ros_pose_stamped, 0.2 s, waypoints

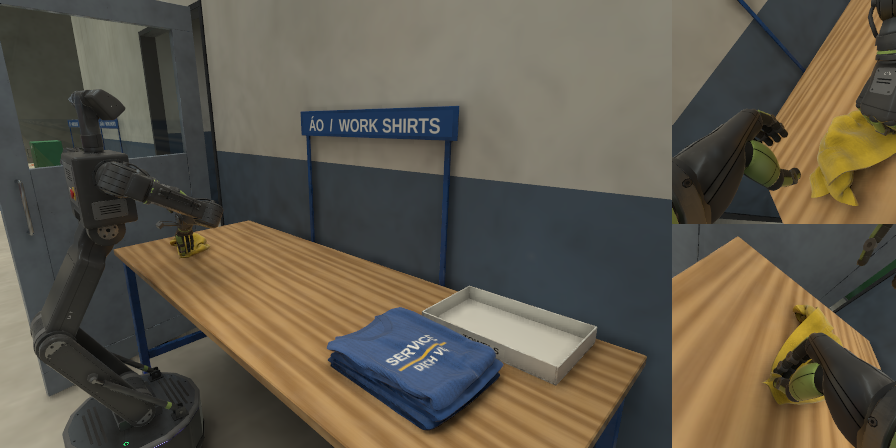R 328 160 18, 1 1 -100, 17 98 1, 0, tips 15 36 125, 22 51 126, 5 51 125, -13 47 122, -28 49 109. L 385 324 191, 28 1 -96, -85 46 -25, 52, tips 15 -13 124, 21 -80 125, 4 -81 125, -12 -81 122, -28 -83 110. Base. Camera -241 -1667 619, 61 75 -26, 77 -64 -3
right_pose: {position: {x: 0.3284, y: 0.1602, z: 0.0181}, orientation: {x: 0.087, y: 0.996, z: 0.006, w: 0.006}}
right_gripper: {position: 0.0000}
right_thumb: {thumb_x: 0.0150, thumb_y: 0.0360, thumb_z: 0.1246}
right_index: {index_x: 0.0224, index_y: 0.0510, index_z: 0.1259}
right_middle: {middle_x: 0.0052, middle_y: 0.0506, middle_z: 0.1254}
right_ring: {ring_x: -0.0126, ring_y: 0.0470, ring_z: 0.1219}
right_little: {little_x: -0.0280, little_y: 0.0490, little_z: 0.1094}
left_pose: {position: {x: 0.3855, y: 0.3243, z: 0.1908}, orientation: {x: -0.516, y: 0.844, z: -0.071, w: 0.123}}
left_gripper: {position: 0.0523}
left_thumb: {thumb_x: 0.0151, thumb_y: -0.0132, thumb_z: 0.1245}
left_index: {index_x: 0.0208, index_y: -0.0804, index_z: 0.1249}
left_middle: {middle_x: 0.0036, middle_y: -0.0805, middle_z: 0.1251}
left_ring: {ring_x: -0.0125, ring_y: -0.0806, ring_z: 0.1216}
left_little: {little_x: -0.0275, little_y: -0.0827, little_z: 0.1096}
base: {forward: 0.0000, left: 0.0000, turn_left: 0.000}

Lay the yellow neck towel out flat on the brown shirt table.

right_pose: {position: {x: 0.3269, y: 0.1560, z: 0.0239}, orientation: {x: 0.087, y: 0.996, z: 0.005, w: 0.004}}
right_gripper: {position: 0.0003}
right_thumb: {thumb_x: 0.0204, thumb_y: 0.0750, thumb_z: 0.1041}
right_index: {index_x: 0.0179, index_y: 0.0275, index_z: 0.1137}
right_middle: {middle_x: 0.0050, middle_y: 0.0402, middle_z: 0.1198}
right_ring: {ring_x: -0.0126, ring_y: 0.0468, ring_z: 0.1218}
right_little: {little_x: -0.0280, little_y: 0.0489, little_z: 0.1094}
left_pose: {position: {x: 0.3856, y: 0.3243, z: 0.1908}, orientation: {x: -0.516, y: 0.844, z: -0.071, w: 0.123}}
left_gripper: {position: 0.0527}
left_thumb: {thumb_x: 0.0151, thumb_y: -0.0132, thumb_z: 0.1238}
left_index: {index_x: 0.0210, index_y: -0.0802, index_z: 0.1249}
left_middle: {middle_x: 0.0036, middle_y: -0.0807, middle_z: 0.1251}
left_ring: {ring_x: -0.0124, ring_y: -0.0808, ring_z: 0.1216}
left_little: {little_x: -0.0273, little_y: -0.0820, little_z: 0.1095}
base: {forward: -0.0001, left: 0.0000, turn_left: 0.000}
